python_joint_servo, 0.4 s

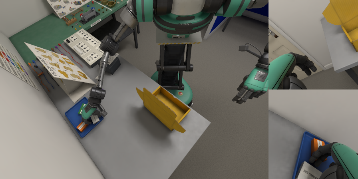R joints 31 46 -19 79 17 -75 62, 557 -498 824, 1 -1 -100, 58 -81 1, 50, tips 15 14 124, 24 80 125, 6 79 125, -10 40 66, -22 39 60. L joints 36 90 -39 132 67 -40 23, 439 242 967, 13 -6 -99, -88 46 -15, 60, tips 15 -9 124, 24 -84 125, 6 -84 125, -10 -40 66, -22 -39 60. Torso joints 268. Base. Camera 750 -149 1559, -47 -15 -87, -9 99 -12
right.servo_j([0.544, 0.810, -0.327, 1.383, 0.294, -1.315, 1.086])
right.gripper.move(0.050)
right.move_thumb(0.015, 0.014, 0.124)
right.move_index(0.024, 0.080, 0.125)
right.move_middle(0.006, 0.079, 0.125)
right.move_ring(-0.010, 0.040, 0.066)
right.move_little(-0.022, 0.039, 0.060)
left.servo_j([0.626, 1.571, -0.673, 2.306, 1.178, -0.706, 0.406])
left.gripper.move(0.060)
left.move_thumb(0.015, -0.009, 0.124)
left.move_index(0.024, -0.084, 0.125)
left.move_middle(0.006, -0.084, 0.125)
left.move_ring(-0.010, -0.040, 0.066)
left.move_little(-0.022, -0.039, 0.060)
torso.move(0.268)
base.move(0.000, 0.000, 0.000)

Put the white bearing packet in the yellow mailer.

right.servo_j([0.542, 0.805, -0.330, 1.372, 0.293, -1.306, 1.086])
right.gripper.move(0.038)
right.move_thumb(0.015, 0.019, 0.124)
right.move_index(0.024, 0.070, 0.125)
right.move_middle(0.006, 0.070, 0.125)
right.move_little(-0.021, 0.039, 0.059)
left.servo_j([0.627, 1.565, -0.672, 2.304, 1.176, -0.712, 0.405])
left.move_thumb(0.015, -0.010, 0.124)
left.move_little(-0.021, -0.039, 0.059)
